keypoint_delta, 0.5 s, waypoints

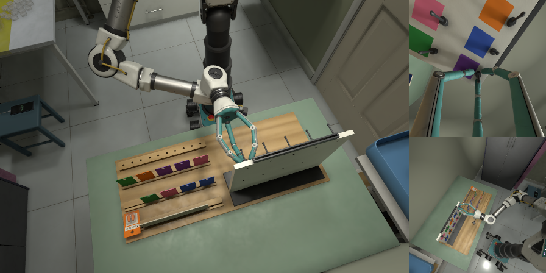R 87 636 240, 28 0 -96, 0 -100 0, 22, tips 0 -17 199, 15 8 199, -15 9 199. Base. Camera 889, -3 90 44, 100 4 0

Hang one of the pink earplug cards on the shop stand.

R495499516499505501499496500t500498500i501501500m499500500 B500500500
